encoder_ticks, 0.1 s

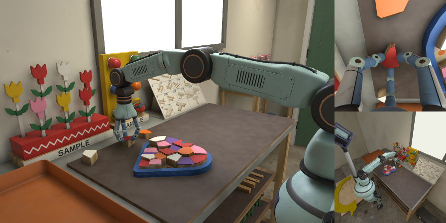R joints -4 69 34 0 72 -148, 696 44 50, 0 0 -100, -88 48 0, 31, tips 0 -22 147, 20 12 146, -21 13 146. Torso joints 308. Base. Camera -70 700 481, 61 -73 -31, -77 -64 -2
2008,2831,2430,2044,2870,366,31,0,-22,147,20,12,146,-21,13,146,308,0,0,2048

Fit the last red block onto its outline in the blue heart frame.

2007,2799,2457,2044,2875,424,16,0,-17,144,14,9,144,-15,9,144,308,0,0,2048
